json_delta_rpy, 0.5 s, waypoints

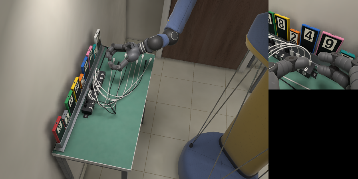R 601 -559 922, 89 -25 -38, -21 -97 16, 18, tips 0 -21 159, 15 19 161, -15 19 160. Base. Camera 896 324 1889, -28 -54 -79, -91 41 4

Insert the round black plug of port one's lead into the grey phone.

{"arm": {"position": {"x": -7.8, "y": -36.9, "z": 21.3}, "rotation": {"roll": -4.4, "pitch": 20.7, "yaw": 20.0}, "thumb": {"thumb_x": 0.0, "thumb_y": -0.1, "thumb_z": -0.1}, "index": {"index_x": 0.0, "index_y": 0.0, "index_z": -0.7}, "middle": {"middle_x": 0.0, "middle_y": -0.2, "middle_z": -0.4}}}
